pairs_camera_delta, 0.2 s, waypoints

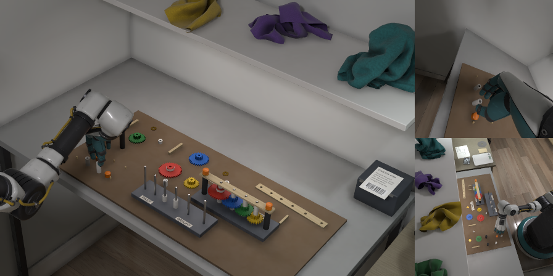R -304 56 1916, -5 80 60, -52 -53 67, 21, tips 15 29 124, 21 65 126, 4 65 125, -13 65 122, -28 67 109. Base. Camera 1263, 5 -80 -60

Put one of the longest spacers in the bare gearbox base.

position x=-1 y=+17 z=+12 rotation rx=-0.2 ry=+0.5 rz=+0.7 grip=+1 thumb thumb_x=+0 thumb_y=+0 thumb_z=+0 index index_x=+1 index_y=+0 index_z=+0 middle middle_x=+0 middle_y=+1 middle_z=+0 ring ring_x=+0 ring_y=-1 ring_z=+0 little little_x=+0 little_y=-1 little_z=+0 | base forward=+0 left=+1 turn_left=+0.0
